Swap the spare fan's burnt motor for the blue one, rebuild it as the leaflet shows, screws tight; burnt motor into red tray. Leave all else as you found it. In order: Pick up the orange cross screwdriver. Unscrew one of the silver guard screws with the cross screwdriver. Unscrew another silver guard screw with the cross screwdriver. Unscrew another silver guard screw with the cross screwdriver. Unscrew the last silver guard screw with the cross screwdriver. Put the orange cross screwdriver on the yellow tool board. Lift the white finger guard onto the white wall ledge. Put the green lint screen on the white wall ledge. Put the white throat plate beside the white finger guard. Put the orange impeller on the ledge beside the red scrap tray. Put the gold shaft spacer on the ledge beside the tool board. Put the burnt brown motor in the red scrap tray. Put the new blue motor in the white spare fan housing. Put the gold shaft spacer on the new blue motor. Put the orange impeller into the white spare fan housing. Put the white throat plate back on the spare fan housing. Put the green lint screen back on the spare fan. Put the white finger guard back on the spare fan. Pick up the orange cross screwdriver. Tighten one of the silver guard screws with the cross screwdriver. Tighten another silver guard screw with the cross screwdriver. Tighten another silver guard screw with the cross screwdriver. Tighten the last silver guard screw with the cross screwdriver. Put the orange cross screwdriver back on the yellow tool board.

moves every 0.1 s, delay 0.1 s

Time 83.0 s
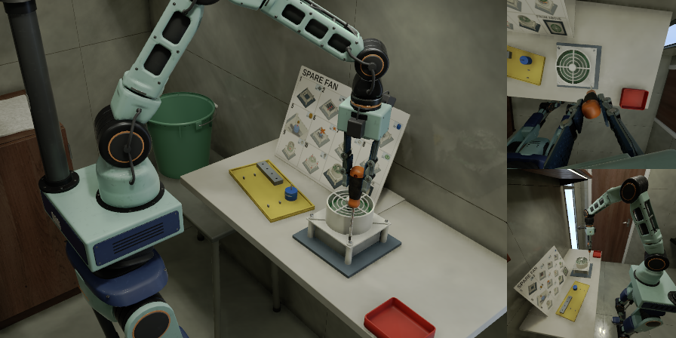C533 R556677516499600500579501438032e477570523

R500500500500557500500
R500501500500553501500
R500500500500533500500
R500499500499512500500
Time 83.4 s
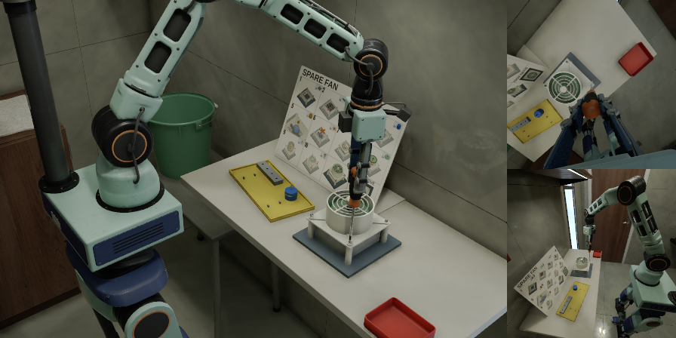C533 R556677516499600501506501400032e477571529

hold
R500500500500500500500
R500501500
R500504500
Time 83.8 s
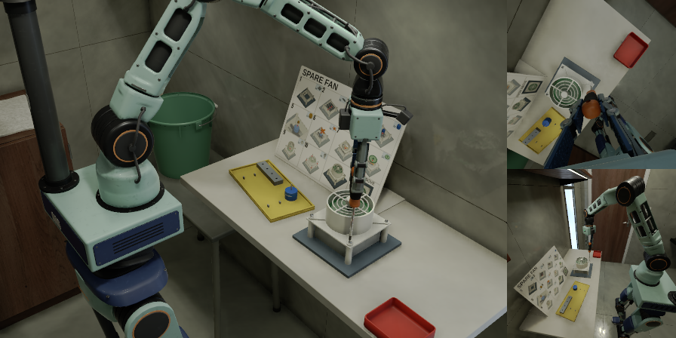C533 R556677516499600500495500400032e477571530

R500507500500496500500e503500496
R500505500500475500500
R500502499500453500500
R500502499500444500500
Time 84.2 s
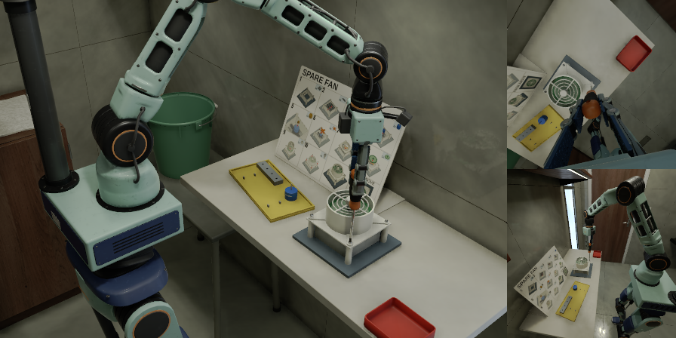C533 R556678516499600500512500401032e478571528

R500502499500441500500
R500502500500441500500
R500502500500441500500
R501502500500441500500
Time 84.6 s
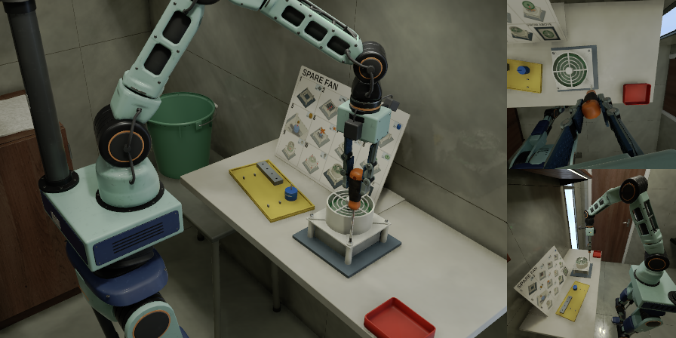C533 R556678516500600500584500445032e477569523

R501502500500441501500
R501502500500441501500
R500502500500441500500
R500502500500441500500
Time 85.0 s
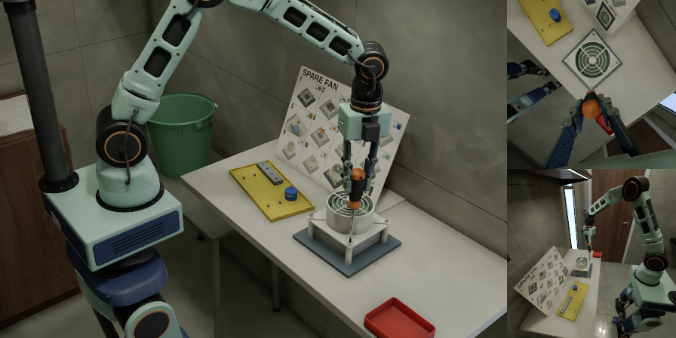C533 R556678516500600500595500531032e477569518

R500502500500441500500
R500502500500440501500
R500502500500440500500e502501484
R500502500500441500500
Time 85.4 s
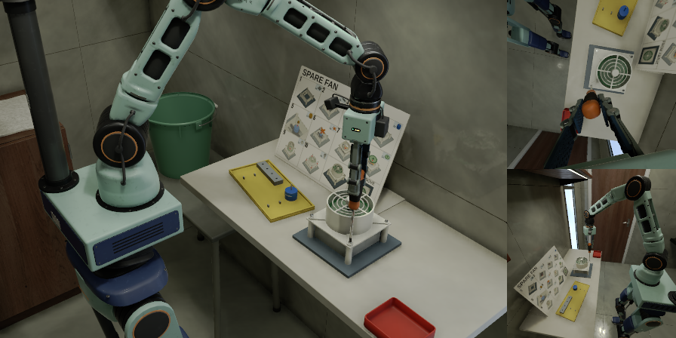C533 R556678516501600500535500594032e477568513

R500502500500442501500
R500502501500441501500
R499502500500440500500
R499502500500440500500
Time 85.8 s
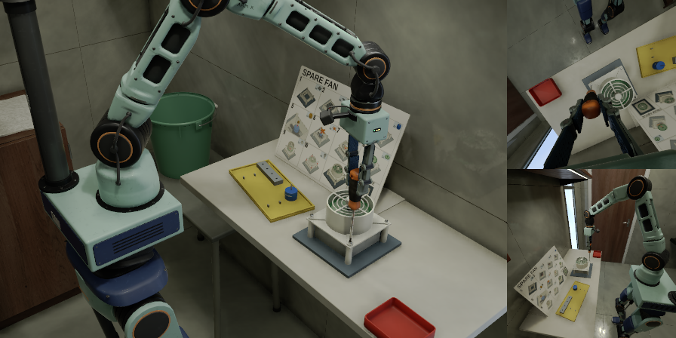C533 R556678516500600501449499586032e477569507

R500502500500441501500
R500502500500441501500
R499502500500441500500
R499502500500441500500
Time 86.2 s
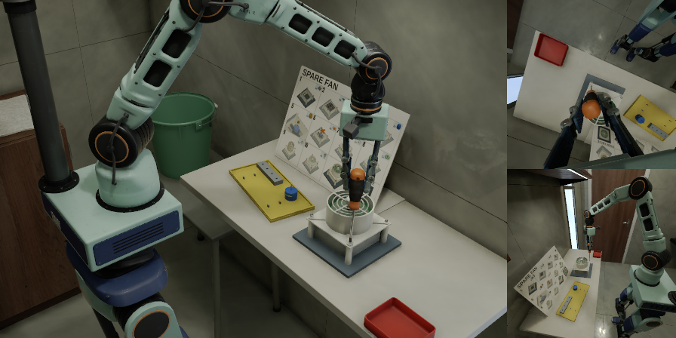C533 R556678516500600501401499513032e478569502

R500502500500441500500e503505483
R500502499500441501500
R500502499501441500500
R499502499501442500500
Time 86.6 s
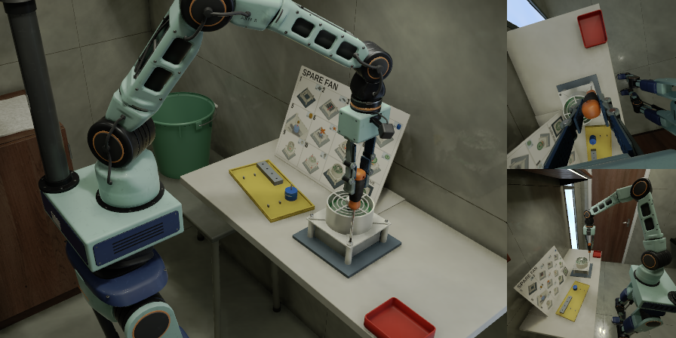C533 R556678516499600501428500431032e479571495

R499501500500445500500
R500498500500469500500
R500495500500498501500
R500495500500527501500
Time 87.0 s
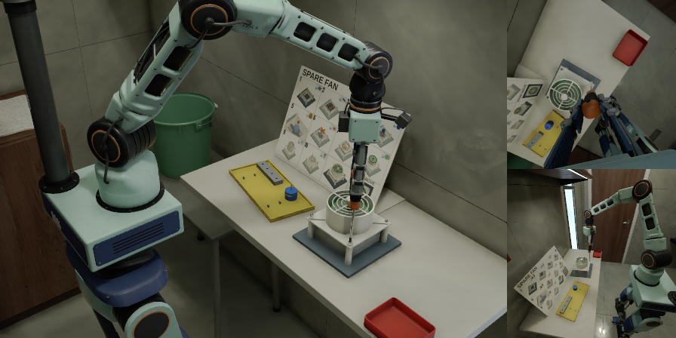C533 R556678515500600501491501400032e479572490

R500498501500548500500
R500499501500557500500
R500499501500557500500
R500499500499557500500
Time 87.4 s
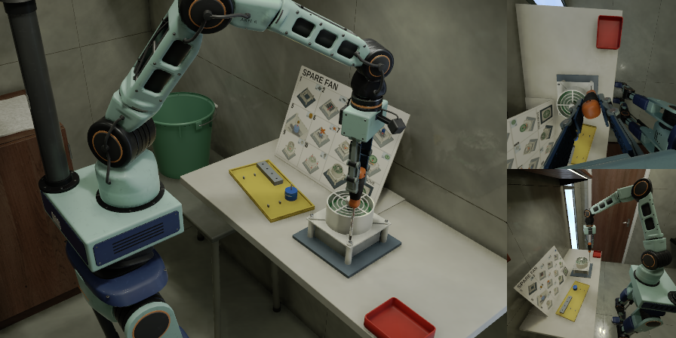C533 R556676516499600502435501424032e478571495

R500500500499558500500
R500500500500558500500
R501500500500558500500
R500499500500558500500
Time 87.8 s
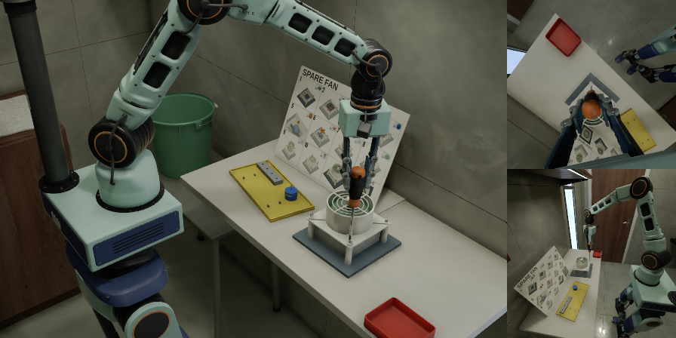C533 R556677516500600501400499502032e477569501

R500500500500558500500
R500500500500558500500e499499508
R500500500500558500500
R500500499500558500500
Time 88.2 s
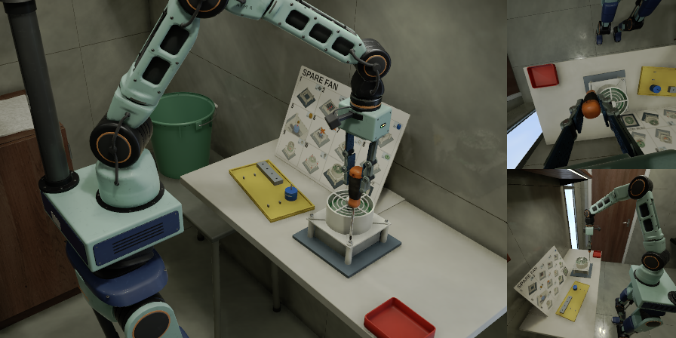C533 R556677516500600501438499579032e477568506

R500499500500558500500
R501499500500558500500
R500500500500558500500
R500500500500558500500
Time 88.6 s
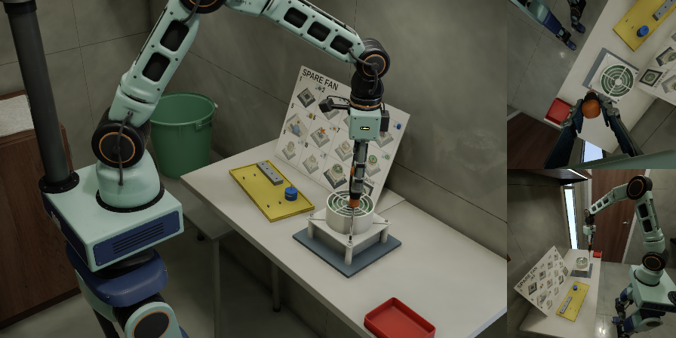C533 R556676516500600501522499597032e476568511

R500500500500558500500
R500500500500558500500
R499500499500558500500
R499499500500558500500
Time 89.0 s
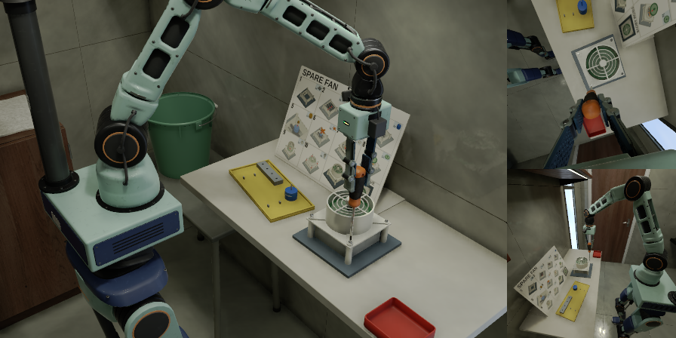C533 R556677516500600500590500544032e476568516

R499500500500559500500
R500500500500558500500
R500500500500557500500e502502509
R500500500500558500500
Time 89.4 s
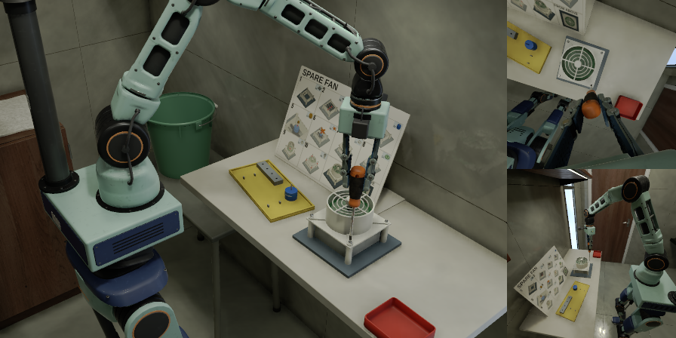C533 R556677515500600500591500458032e476569521

R500500500500558500500
R500500501500558500500
R500500500499554500500
R500500500499533500500
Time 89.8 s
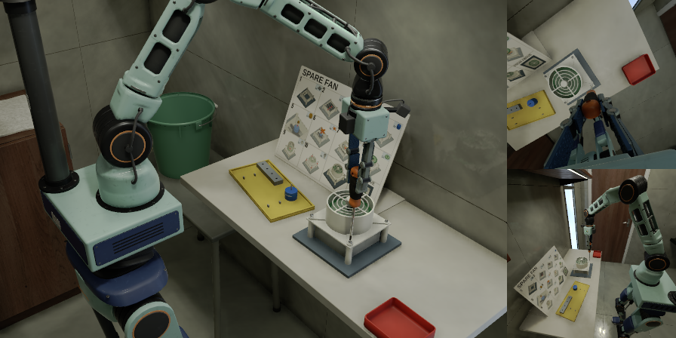C533 R556677516499600501525501403032e477570526

R500499500500512500500
hold
hold
R499504500
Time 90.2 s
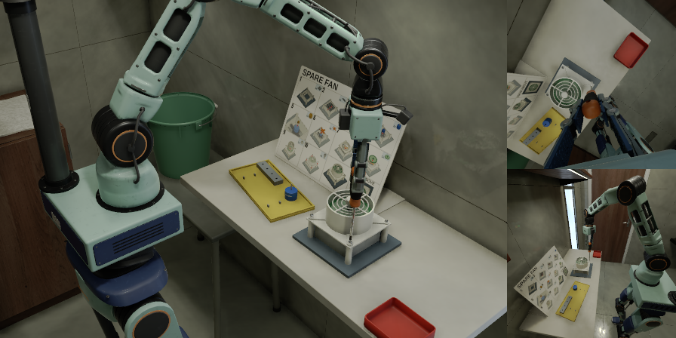C533 R556677516499600500495500400032e477571528

R499507501500496500500
R500506500500475500500
R500503500500453501500
R501502499500443501500
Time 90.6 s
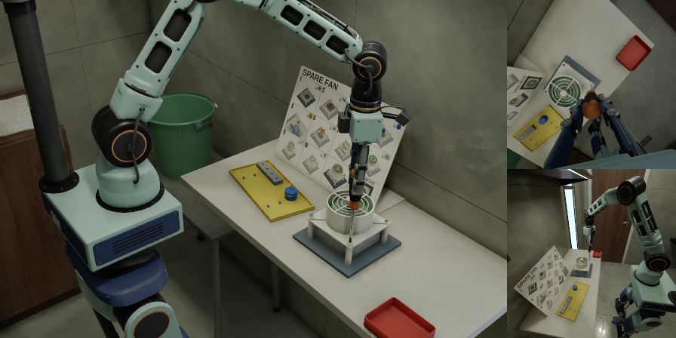C533 R556678516499600500511500401032e477571528

R500502499500441500500
R500502499501440500500
R500502500500440500500
R501502500500440500500
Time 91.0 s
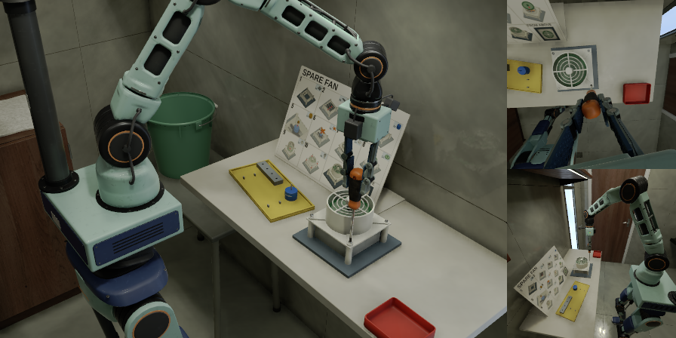C533 R556678515500600500583500445032e477570522

R501502500500441500500
R500502500500441500500
R500502500500441500500
R501502500500441501500
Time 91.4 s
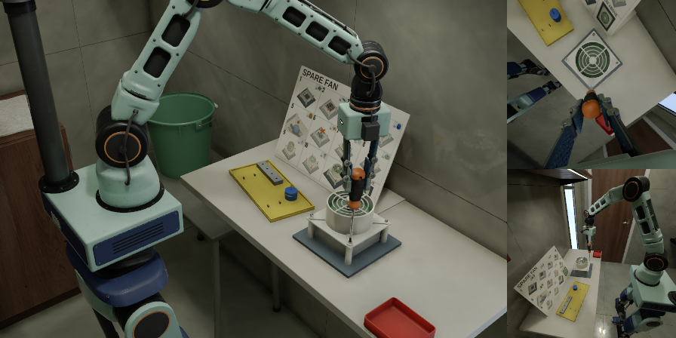C533 R556678516500600500595500531032e477569517

R501502500500440501500
R500502500501440500500
R499502500501441500500
R500502501500441500500
